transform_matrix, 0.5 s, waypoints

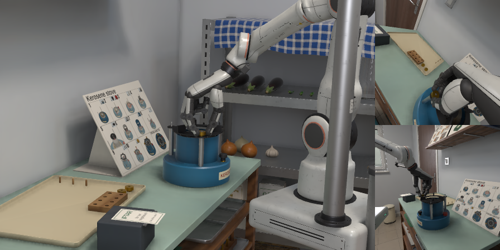R 476 56 189, -1 1 -100, 72 69 0, 16, tips 19 48 176, 34 85 178, 9 86 177, -14 57 91, -30 56 82. Base. Camera -789 1433 607, 68 -70 -21, -72 -70 2
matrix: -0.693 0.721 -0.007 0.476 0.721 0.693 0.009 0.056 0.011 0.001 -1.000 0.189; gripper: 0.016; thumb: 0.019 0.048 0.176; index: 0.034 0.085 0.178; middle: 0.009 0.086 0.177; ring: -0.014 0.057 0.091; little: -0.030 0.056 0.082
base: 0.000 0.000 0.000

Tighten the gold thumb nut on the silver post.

matrix: -0.291 0.957 -0.004 0.475 0.957 0.291 0.001 0.055 0.002 -0.004 -1.000 0.188; gripper: 0.001; thumb: 0.024 0.071 0.169; index: 0.032 0.074 0.174; middle: 0.008 0.076 0.173; ring: -0.014 0.058 0.083; little: -0.030 0.058 0.075
